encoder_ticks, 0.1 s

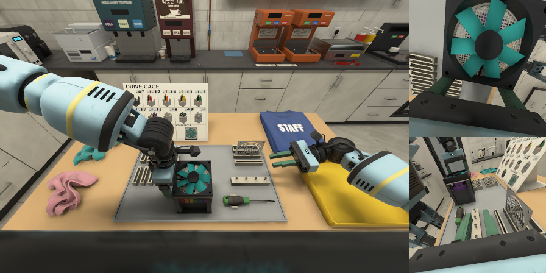R joints 42 61 -44 89 -40 69 -94, 424 -263 137, 1 95 -30, 100 0 1, 26. L joints 126 25 -126 124 -84 57 0, 339 109 145, 0 0 -100, -100 0 0, 93. Torso joints 501. Base. Head 0 46. Camera 115 0 587, 69 0 -72, 0 -100 0
2531,2742,1548,3059,1590,2834,982,26,3479,2331,613,3458,1091,2700,2052,93,501,0,0,2048,2049,2572

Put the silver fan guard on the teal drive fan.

2595,2710,1530,2950,1537,2902,981,26,3479,2332,614,3457,1092,2699,2051,93,501,0,0,2048,2050,2571
